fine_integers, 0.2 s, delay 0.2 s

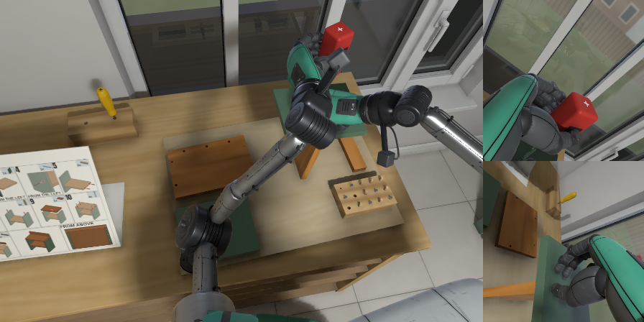R 561 48 249, 36 14 -92, 7 98 18, 15, tips 15 32 125, 24 62 125, 6 62 125, -10 40 66, -21 39 59. L 609 62 435, 74 -63 -25, -65 -76 -3, 38, tips 17 -19 125, 22 -72 126, 3 -73 125, -12 -74 122, -27 -69 109. Base. Camera 82 187 880, 50 4 -87, 10 -99 1
56121,4776,24874,1456,27652,2291,1502,1508,3208,12489,2376,6216,12505,623,6202,12532,-961,4029,6627,-2130,3883,5938,60853,6228,43505,20565,-7905,16158,3799,1736,-1933,12461,2155,-7194,12557,310,-7270,12486,-1242,-7428,12150,-2704,-6912,10887,0,0,0

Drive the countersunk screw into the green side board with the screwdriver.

56133,4801,24352,1475,27722,2295,1997,2011,2710,12488,2378,6209,12506,643,6247,12585,-964,4033,6644,-2111,3890,5932,60878,6271,43930,20557,-7907,16146,2302,1964,-3592,12142,2136,-6365,12343,312,-6740,12348,-1321,-7325,12147,-2709,-6894,10886,-4,9,-3
